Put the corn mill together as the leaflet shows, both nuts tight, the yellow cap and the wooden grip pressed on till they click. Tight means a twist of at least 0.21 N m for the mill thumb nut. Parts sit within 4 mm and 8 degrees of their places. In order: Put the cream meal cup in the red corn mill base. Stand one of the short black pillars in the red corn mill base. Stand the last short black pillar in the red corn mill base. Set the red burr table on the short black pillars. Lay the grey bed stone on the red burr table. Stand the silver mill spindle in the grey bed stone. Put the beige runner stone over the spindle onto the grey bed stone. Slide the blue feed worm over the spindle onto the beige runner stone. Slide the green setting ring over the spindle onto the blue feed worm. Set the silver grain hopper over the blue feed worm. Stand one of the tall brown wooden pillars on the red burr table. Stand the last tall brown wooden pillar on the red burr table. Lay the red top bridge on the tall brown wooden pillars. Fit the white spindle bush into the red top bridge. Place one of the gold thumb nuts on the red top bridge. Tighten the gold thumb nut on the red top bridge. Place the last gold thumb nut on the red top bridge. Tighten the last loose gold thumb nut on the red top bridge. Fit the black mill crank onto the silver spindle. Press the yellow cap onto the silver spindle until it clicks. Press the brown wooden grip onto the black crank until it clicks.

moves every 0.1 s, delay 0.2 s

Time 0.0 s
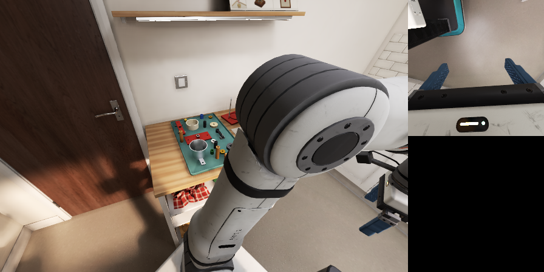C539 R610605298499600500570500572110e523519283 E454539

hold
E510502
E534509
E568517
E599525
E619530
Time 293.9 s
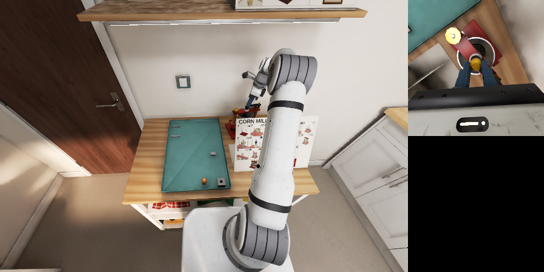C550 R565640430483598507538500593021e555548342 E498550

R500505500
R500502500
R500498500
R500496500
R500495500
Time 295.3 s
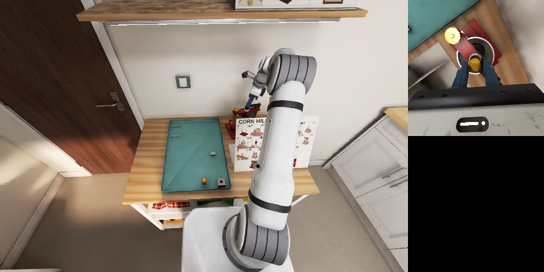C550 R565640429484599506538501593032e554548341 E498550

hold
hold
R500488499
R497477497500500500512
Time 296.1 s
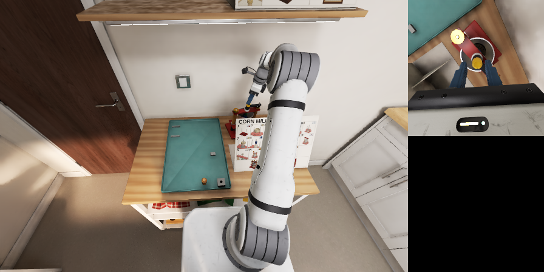C550 R562633427485599506539501592034e552544338 E498550

R463518466497507494500
R463520466497507494500
R464520465496507495500
R465520463496507495500
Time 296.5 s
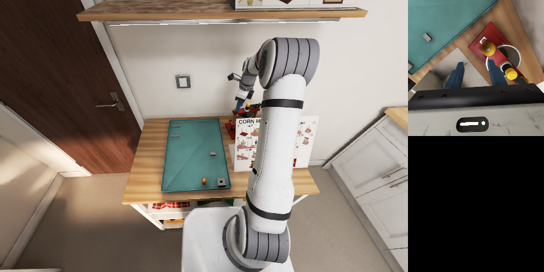C550 R546637414494600503548500588046e542535330 E498550

R467520462496508495500
R468520460496508495500
R470521459496507495500
R471521458496507495500
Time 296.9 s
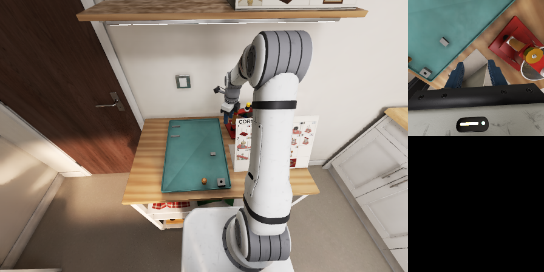C550 R531645399502600498558500582046e534531325 E498550

R473520457495507495500
R475520455495507495500
R477520454495507496500
R478520453495508496500
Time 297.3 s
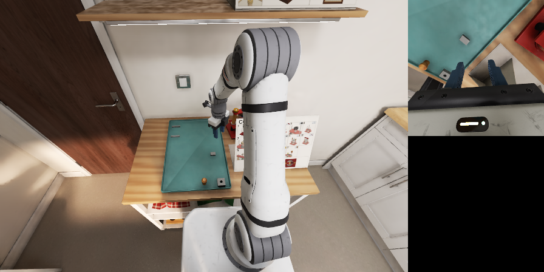C550 R519654381510599492566500575046e526530322 E498550

R479520452495508496500
R481520451495507496500
R483520451495507496500
R485520451494507496500
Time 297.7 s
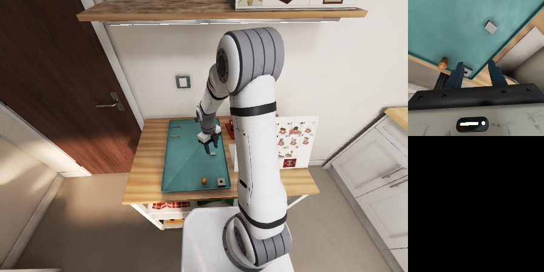C550 R510663361515598484574500567046e519530320 E498550

R486519454495506497500
R489518459496506498500
R493517471497504499500
R496515483498502499500
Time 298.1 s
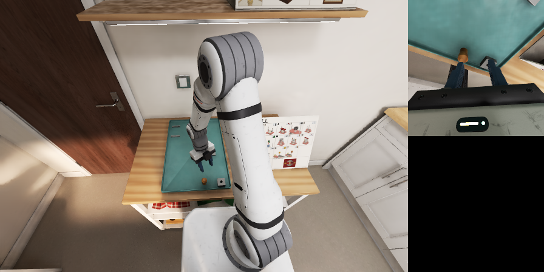C550 R503671341519595475580499560046e510532319 E498550

R498509493
hold
hold
hold
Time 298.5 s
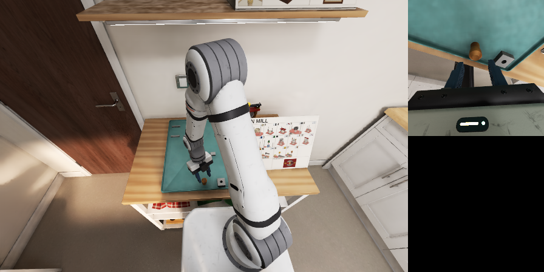C550 R501677332520594472583499557046e506535321 E498550

hold
hold
R500500501
hold
hold
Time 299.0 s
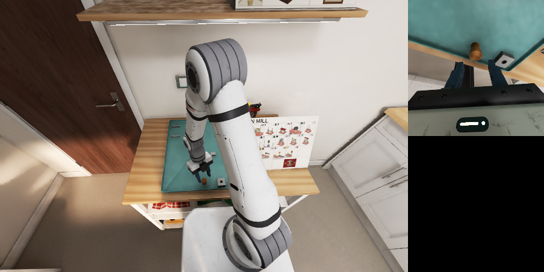C550 R501677332520594472583500556046e506535321 E498550

hold
R501506499
R501513499
R500517500
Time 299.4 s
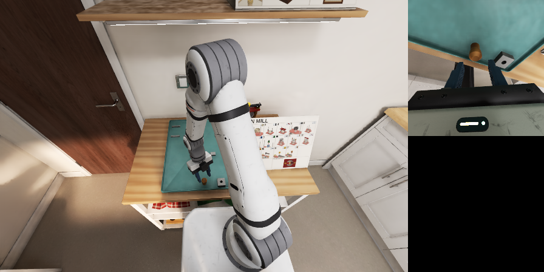C550 R501677332520594472583500556046e506535321 E498550

R500517501
R500514500
R500510499
R500505499
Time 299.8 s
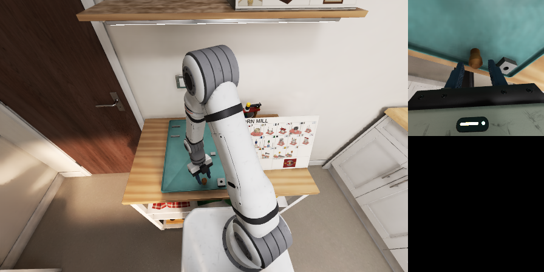C550 R501683332520594472582500557046e503539326 E498550

hold
hold
R500500500499501500460
R500500500499501500460
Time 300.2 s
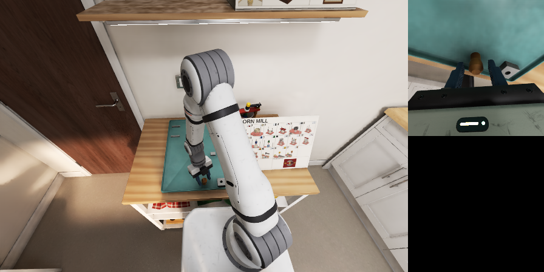C550 R501686332520594472582500557046e502541328 E498550

R500500500500500500460
R500499500500499500464
hold
hold
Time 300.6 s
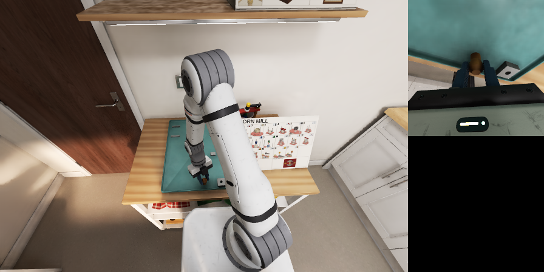C550 R501686332520594471583500556027e502541328 E498550

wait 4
R501500499
hold
hold
hold
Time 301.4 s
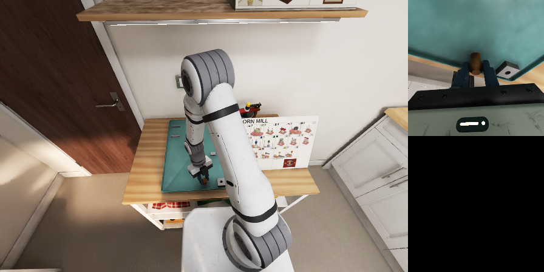C550 R502686332520594471583500556026e502541328 E498550

R502490507500498500500
R505480515500496500500
R510473526500493500500
R514471535500490500500
R516470542500488500500
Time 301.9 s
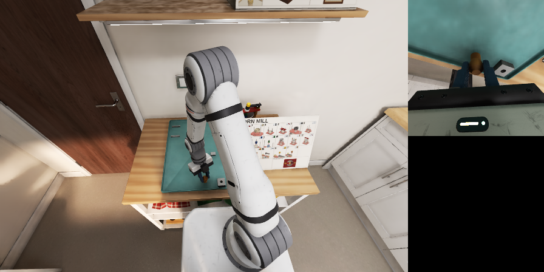C550 R503682335520594472581500559026e505539326 E498550

R517470543501487500500
R519470543501487499500
R520469542500487499500
R521470542500487499500
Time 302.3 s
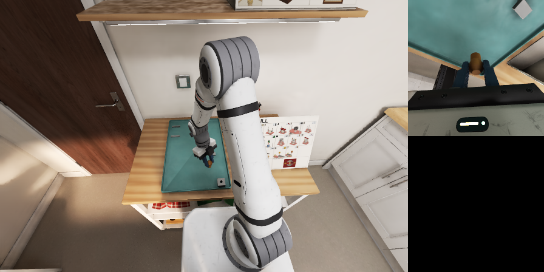C550 R509670351524594475570501571026e513534323 E498550

R522470541500487500500
R523469540500487500500
R524469539500487499500
R525470539501487499500
